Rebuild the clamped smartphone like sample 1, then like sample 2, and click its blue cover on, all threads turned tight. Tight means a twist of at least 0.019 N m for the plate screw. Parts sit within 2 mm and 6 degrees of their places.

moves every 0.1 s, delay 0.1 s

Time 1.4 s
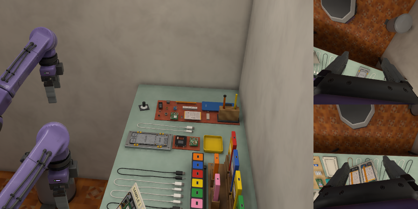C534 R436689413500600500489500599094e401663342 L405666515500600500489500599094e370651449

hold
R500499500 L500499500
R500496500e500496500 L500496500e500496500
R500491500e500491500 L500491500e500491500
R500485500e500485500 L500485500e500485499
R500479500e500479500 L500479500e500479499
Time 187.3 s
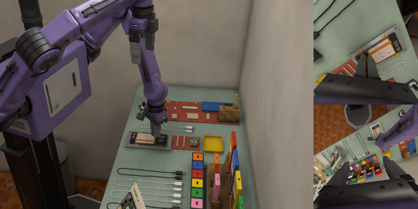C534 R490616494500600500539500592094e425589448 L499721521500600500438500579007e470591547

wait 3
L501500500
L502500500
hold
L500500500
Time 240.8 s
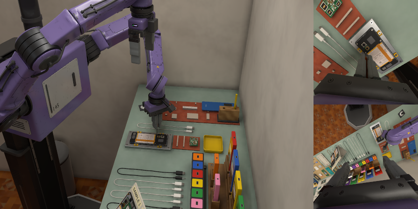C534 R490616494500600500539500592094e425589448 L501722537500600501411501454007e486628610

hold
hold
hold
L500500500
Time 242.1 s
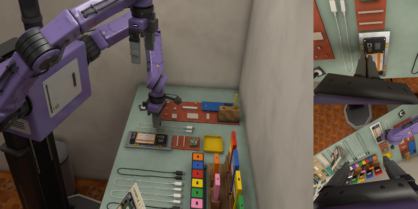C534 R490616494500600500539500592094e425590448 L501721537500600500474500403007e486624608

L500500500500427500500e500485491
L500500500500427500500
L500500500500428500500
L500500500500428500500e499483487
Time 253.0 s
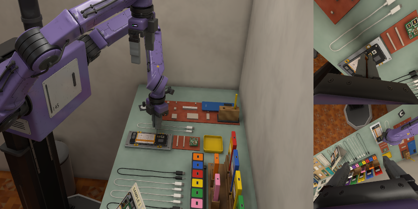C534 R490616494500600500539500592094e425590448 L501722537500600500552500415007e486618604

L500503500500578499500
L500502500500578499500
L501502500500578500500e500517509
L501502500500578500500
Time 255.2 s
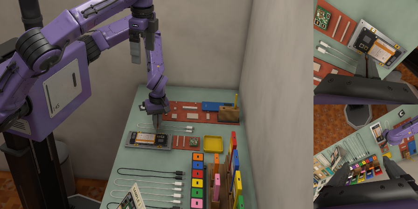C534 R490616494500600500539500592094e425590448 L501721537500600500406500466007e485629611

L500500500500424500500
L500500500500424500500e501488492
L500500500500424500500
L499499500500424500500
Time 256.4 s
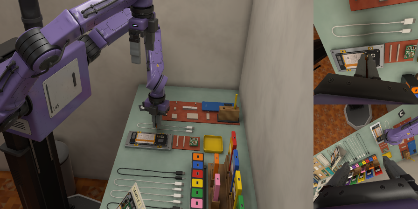C534 R490616494500600500539500592094e425590448 L501721537500600500595500469007e485614601

L500500500500424500500e496476478
L500499500500424500500e495477476
L500499500500424500500
L500500500500423500500e493477471
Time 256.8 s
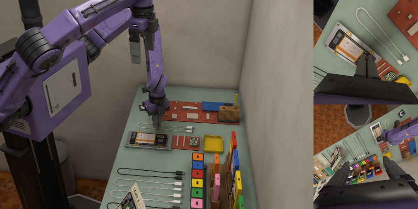C534 R490616494500600500539500592094e425590448 L501721537500600500587500550007e484607594

L500500500500423500500
L500500500500423500500
L500499500500424500500e490478464
L500500500500424500500
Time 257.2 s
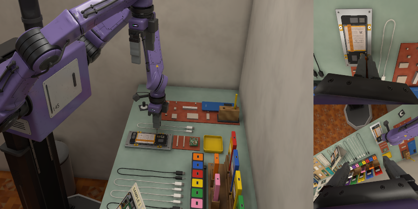C534 R490616494500600500539500592094e425590448 L501721537500600500521500598007e481599584

L501500500500424500500
L501500500500424500500e487485464
L501499500500424500500
L500500500500428500500
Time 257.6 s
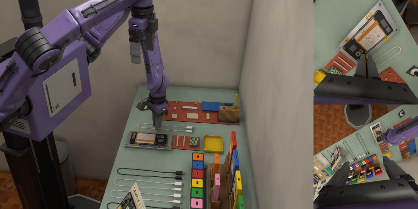C534 R490616494500600500539500592094e425589448 L501721537500600500442500581007e478593572

L499502500500447499500
L499505500500473499500
L500505500500509500500e505504503
L500504500500538500500e510507519
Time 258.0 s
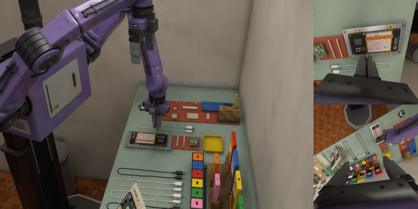C534 R490616494500600500539500592094e425590448 L501722537500600500408500539007e474591563

L500503501500558500500
L500502501499567500500
L500502501500569500500
L500502501500570500500e514516536
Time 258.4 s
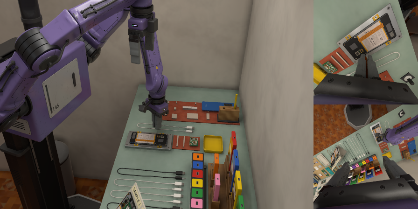C534 R490616494500600500539500592094e425590448 L501722537501600500443501582007e477593569

L500502500501570500500
L501502500500571500500e514522539
L501502500500571500500
L501502500500571500500e511525537
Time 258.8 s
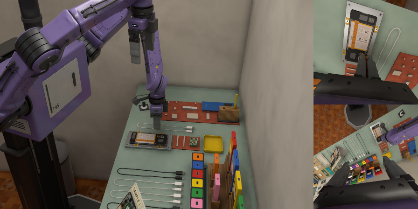C534 R490616494500600500539500592094e425589448 L501722537501600500515500599007e481597580

L501502500500570500500
L501502500500570500500e508525530
L500502500500570500500
L500502500500570500500e506525525
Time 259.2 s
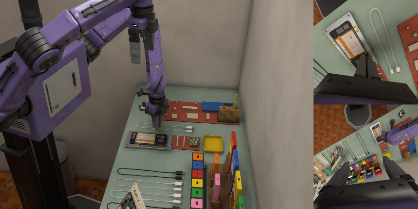C534 R490616494500600500539500592094e425590448 L501722537500600500578500562007e484604590

L500502500500570500500
L500502500500571500500e505524522
L500502500500571500500
L501502500500571500500e503522518
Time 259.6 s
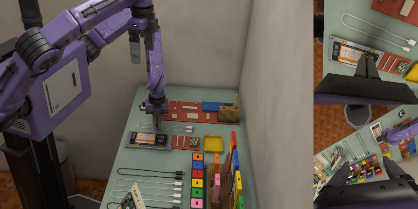C534 R490616494500600500539500592094e425590448 L501722537500600500600500492007e485611597

L501502500500570500500
L501502500500567500500
L501503500500549500500e502515510
L500504501500533499500
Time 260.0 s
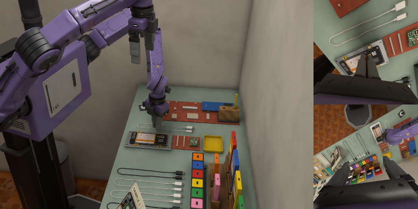C534 R490616494500600500539500592094e425590448 L501722537500600500569500427007e486617602

L500504501500535499500
L500504501500550500500
L500504501500566500500e501517510
L501504501500574501500e501519511
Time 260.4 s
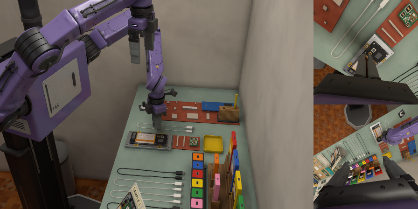C534 R490616494500600500539500592094e425589448 L501722537501600500532500405007e486620605

L501504501500577500500e500519512
L501504501500578500500e500517509
L501504501500578500500e500516508
L501504501500578500500e500515508
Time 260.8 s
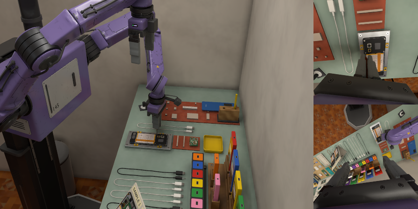C534 R490616494500600500539500592094e425590448 L501722537500600500453500412007e486625608

L501504501500578500500e500514507
L501504501500574500500e500513506
L501504501500555500500
L501504501500532500500
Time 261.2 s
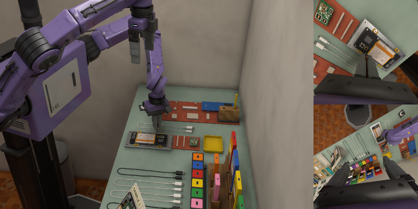C534 R490616494500600500539500592094e425589448 L501722537500600500404500473007e486628610

hold
L501504501500505500500
hold
hold
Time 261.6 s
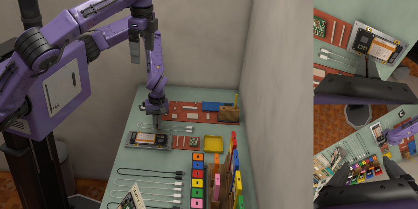C534 R490616494500600500539500592094e425589448 L501722537500600500400500491007e486630611

hold
L501501501
L501498501500498500500
L501497501500481500500
L501497501500461500500
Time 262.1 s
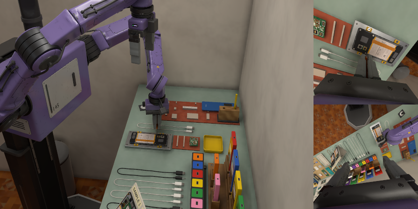C534 R490616494500600500539500592094e425589448 L501722537500600500400500490007e486630611

L501498501500445500500e500492495
L501499500500437500500
L500500500500435500500
L500500500500434500500e500490495
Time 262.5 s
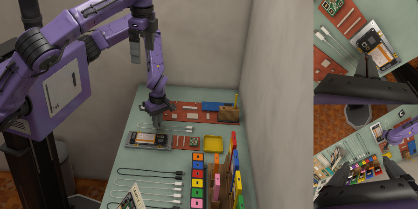C534 R490616494500600500539500592094e425590448 L501721537500600500421500439007e485627610

L500500500500434500500
L500500500500434500500
L500500500500434500500e501488491
L500500499501434500500
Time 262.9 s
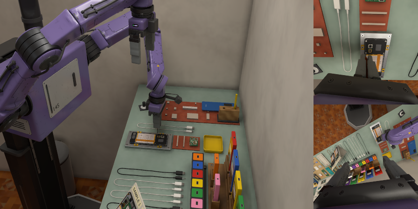C534 R490616494500600500539500592094e425590448 L501721537500600500481500402007e485624608

L500500499500434500500e500487491
L500500500500437500500
L500502500500454500500
L499503500500473500500
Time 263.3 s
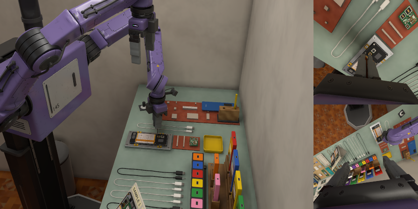C534 R490616494500600500539500592094e425590448 L501721537500600500549500413007e486619605

L499505500
L500504500500501500500
L500504500500523500500e502509505
L500504500500546501500e502515509
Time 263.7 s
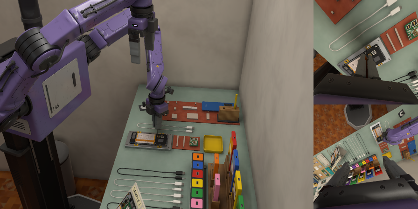C534 R490616494500600500539500592094e425590448 L501722537501600500561500421007e486618603

L500504501500565501500e501517512
L500504501500573500500e501519510
L500504501500576500500e500516511
L500504501500577500500e500516510
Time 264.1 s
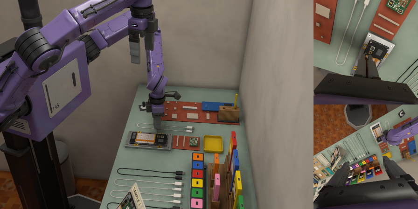C534 R490616494500600500539500592094e425590448 L501722537500600500501500400007e486622606

L500504501500578500500e500516508
L501504501500578500500e500515508
L501504501500578500500e500514507
L501504501500574500500e500513506
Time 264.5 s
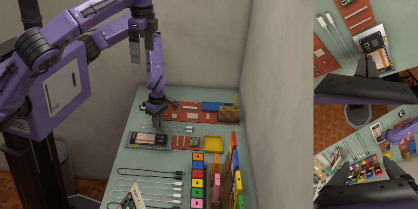C534 R490616494500600500539500592094e425590448 L501722537500600500427500431007e486626609

L501504501500555500500e500510504
Le500507503
L500504501500514500500
hold
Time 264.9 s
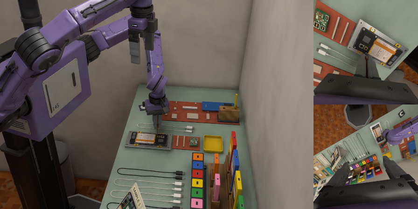C534 R490616494500600500539500592094e425590448 L501722537500600500402500481007e486629611

hold
hold
L501497502501496500500
L503491505501489500500
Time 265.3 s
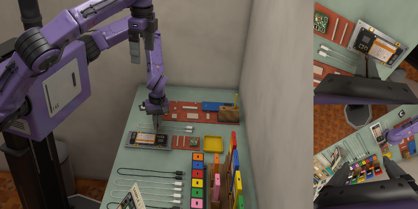C534 R490616494500600500539500592094e425590448 L501722537501600500401501483007e485629611

L509489514501471500500
L515489524500454500500
L520494533500439500500e480504527
L522497537500433500500e479510528
